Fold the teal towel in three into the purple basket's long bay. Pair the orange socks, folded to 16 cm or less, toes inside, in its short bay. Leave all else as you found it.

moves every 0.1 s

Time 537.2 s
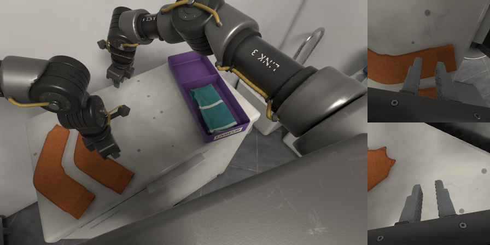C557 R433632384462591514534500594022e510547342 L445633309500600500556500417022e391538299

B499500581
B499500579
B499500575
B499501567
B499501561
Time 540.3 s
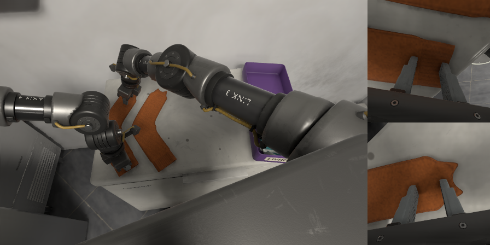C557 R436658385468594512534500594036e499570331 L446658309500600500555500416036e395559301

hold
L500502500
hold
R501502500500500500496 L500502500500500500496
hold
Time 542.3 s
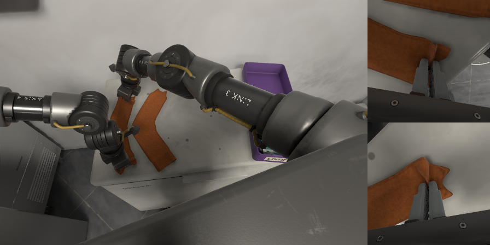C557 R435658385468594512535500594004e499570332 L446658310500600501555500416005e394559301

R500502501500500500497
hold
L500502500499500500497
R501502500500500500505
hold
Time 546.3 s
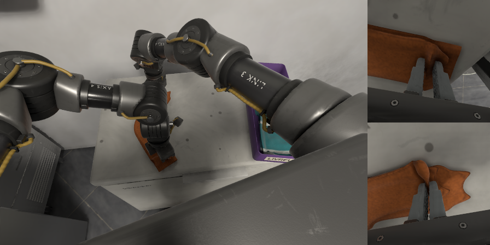C557 R469657387497600501535500594012e510562341 L480656316499600500554500416022e427560310

R500500500
hold
L500500499
hold
hold
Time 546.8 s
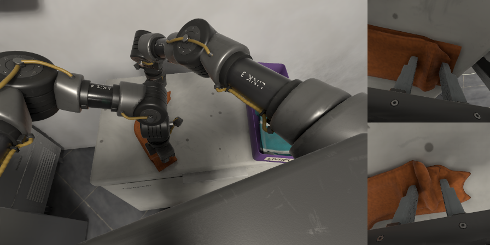C557 R469657387497600501535500594036e510562341 L480656316499600500554500416036e427560310

hold
hold
L500500500
R500499500
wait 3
R499487499500500500512 L499485500
R499475497e506482506 L496469500
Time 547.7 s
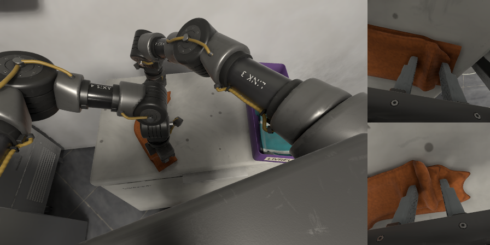C557 R469656387497600501535500594036e510561341 L480656316499600500554500416036e427559310

R497466491500497499500e509473508 L485456499e483463500
R495468481499493499500 L473455497e473451497
R491476472500489499500 L457461495e459455492
R489485467500487499500 L447470495e449465486
R488493463499486499500 L441476495e442476481
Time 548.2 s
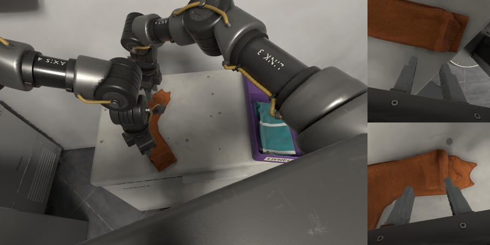C557 R467643379498600501525499597048e515548345 L468637315499600501554501416036e411540308

R488494464499486498500 L441478495e443477477
R489493464499486499500 L443478495
R489495464499486499500 L446480495
R491495470499488499500 L453482495
R493496477500491499500 L464487496
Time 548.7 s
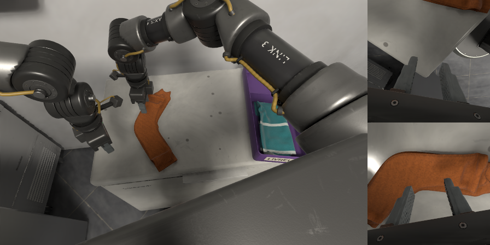C557 R461640360500600500500500600048e514543345 L439626312500600500554500416036e387531295

R496498487 L478492498
hold
L500499501500500500500
hold
hold
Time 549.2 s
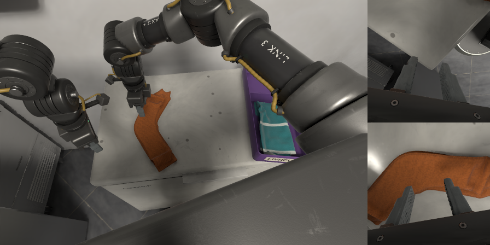C557 R460639357500600500496500600048e513542344 L433624312500600500554500416036e382529291

R502513500
R503527500500499500500
R505538500
R504539501
R502533500500500501500
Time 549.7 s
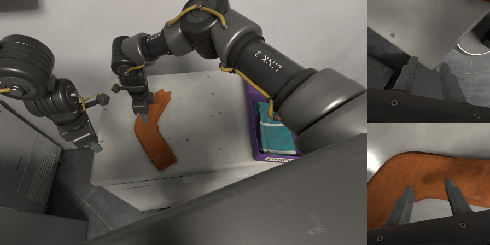C557 R461650357501600500495500600048e513552344 L433624312500600500554500416036e382529291

R500523499 L500500499
R500512499
R500505500
hold
hold
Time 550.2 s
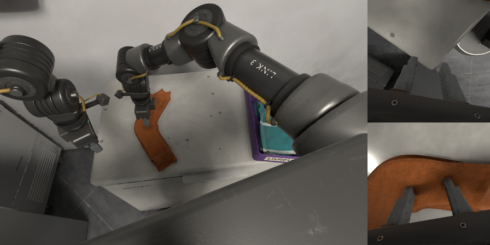C557 R461658358500600500495500600048e512556344 L433624312500600501554500416036e382529292

R500502500500500500496
hold
hold
R500502500500500500496
R500502500500500500496
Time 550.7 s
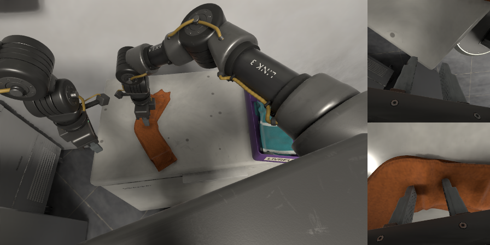C557 R461658357499600500495500600040e513556344 L433624312500600500554500416036e382529292

R501502500500500500496
R501502500499500500496
R501502500499500499496
hold
R500502500500500500496
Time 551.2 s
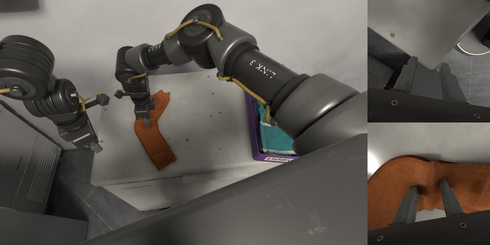C557 R461658357500600499495501600034e512556343 L433624312500600500554500416036e382529291

hold
R501502500500500500496
hold
R500502500500500500496
hold
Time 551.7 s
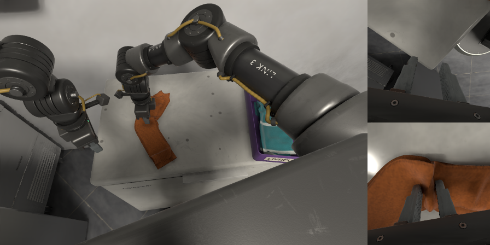C557 R461658357500600500495500600023e512556344 L433624312500600500554500416036e382529292

R501502500500500500496
hold
R501502500500500500496
hold
R500502500500500500496
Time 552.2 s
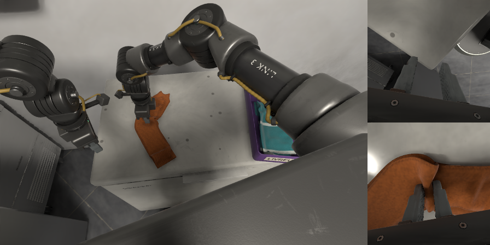C557 R461658357499600500495500600012e513556344 L433624312500600500554500416036e382529292

hold
R500502500500500499497
hold
R501502500500500500497
hold
